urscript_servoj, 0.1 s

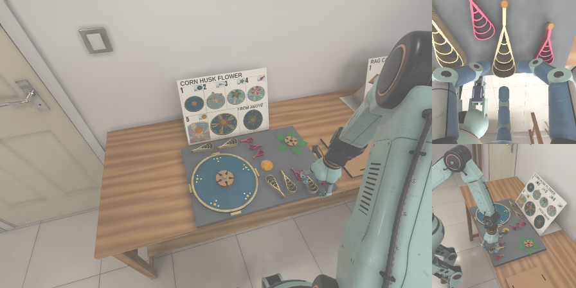R joints 40 35 116 13 24 75, 311 -289 56, 0 0 -100, -59 -80 0, 47, tips 0 -31 146, 27 16 147, -27 16 147. Torso joints 269. Base. Camera 47 188 755, 62 -19 -76, -29 -96 0
servoj([0.7010, 0.6095, 2.0175, 0.2222, 0.4171, 1.3066])
rq_move(172)
set_thumb([0.000, -0.031, 0.146])
set_index([0.027, 0.016, 0.147])
set_middle([-0.027, 0.016, 0.147])
set_torso([0.269])
set_base([0.000, 0.000, 0.0000])

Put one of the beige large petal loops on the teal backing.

servoj([0.6955, 0.6284, 2.0099, 0.2269, 0.4054, 1.3166])
rq_move(171)
